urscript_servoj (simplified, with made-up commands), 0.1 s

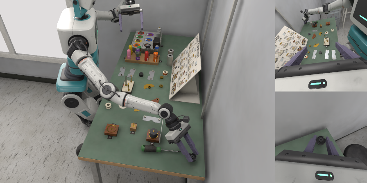R joints 54 53 -30 38 -146 49 28, 601 -767 45, 47 -52 -71, -74 -67 0, 42. L joints 60 40 -24 118 -70 89 -26, 373 61 305, -1 -81 -59, -99 9 -11, 128. Torso joints 313. Base. Camera 272 -1349 1014, 8 74 -67, 100 -10 1
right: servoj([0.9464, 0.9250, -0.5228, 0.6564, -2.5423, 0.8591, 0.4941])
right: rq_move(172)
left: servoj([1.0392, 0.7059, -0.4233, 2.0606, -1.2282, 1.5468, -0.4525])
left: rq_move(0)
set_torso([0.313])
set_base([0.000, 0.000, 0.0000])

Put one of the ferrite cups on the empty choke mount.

right: servoj([0.9165, 1.0222, -0.5099, 0.7724, -2.4708, 0.9327, 0.4808])
right: rq_move(184)
set_base([0.000, 0.000, -0.0001])
